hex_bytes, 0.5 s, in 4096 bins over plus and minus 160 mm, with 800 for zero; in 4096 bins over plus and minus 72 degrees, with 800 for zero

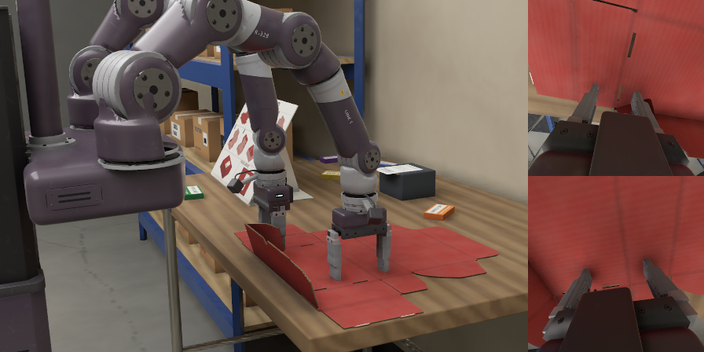R 171 479 1244, 0 100 0, 93 0 36, 94. L 3 465 1406, 0 100 0, 36 0 -93, 61. Base. Camera 494, -1 23 97, 100 3 0

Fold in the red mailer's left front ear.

7FC8008008008008000007698A57F98008008005A4800800800
